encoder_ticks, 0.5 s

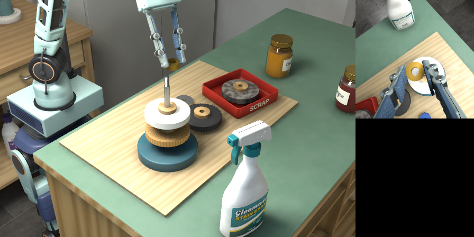R joints -36 11 -36 67 -6 76 -155, 581 4 311, 46 -19 -87, -38 -92 0, 33. Torso joints 449. Base. Camera 1220 -732 842, -52 62 -59, 76 65 0
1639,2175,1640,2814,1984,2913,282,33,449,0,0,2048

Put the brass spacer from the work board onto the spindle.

1632,2143,1640,2879,1957,2880,294,28,450,0,0,2048
